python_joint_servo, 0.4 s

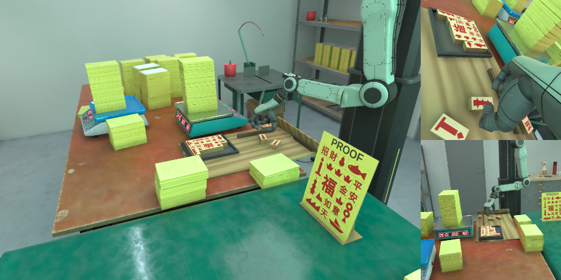R joints 80 -18 109 15 -58 -23, 209 -341 845, 3 3 -100, 49 -87 -1, 21, tips 22 28 129, 23 83 131, 8 52 89, -13 48 79. Torso joints 789. Base. Camera 1111 614 1439, -48 -76 -44, -83 55 -4
arm.servo_j([1.393, -0.309, 1.901, 0.267, -1.008, -0.398])
arm.gripper.move(0.021)
arm.move_thumb(0.022, 0.028, 0.129)
arm.move_index(0.023, 0.083, 0.131)
arm.move_middle(0.008, 0.052, 0.089)
arm.move_ring(-0.013, 0.048, 0.079)
torso.move(0.789)
base.move(0.000, 0.000, 0.000)

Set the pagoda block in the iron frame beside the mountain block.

arm.servo_j([1.559, -0.188, 1.761, 0.583, -1.260, -0.926])
arm.gripper.move(0.020)
arm.move_thumb(0.022, 0.029, 0.129)
arm.move_index(0.023, 0.084, 0.130)
arm.move_middle(0.007, 0.052, 0.090)
